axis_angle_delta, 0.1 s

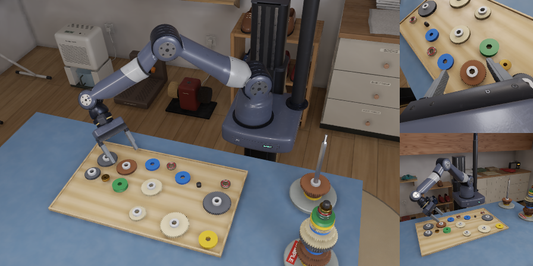R 431 -378 74, 34 62 -71, 87 -49 -1, 85. Base. Camera 1192 248 1017, -67 -29 -68, -34 94 -6

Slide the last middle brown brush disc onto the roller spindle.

position: 0.2 -1.3 -0.2; rotation: -0.42 -0.66 -0.62 0.8
base: 0.0 0.0 0.0
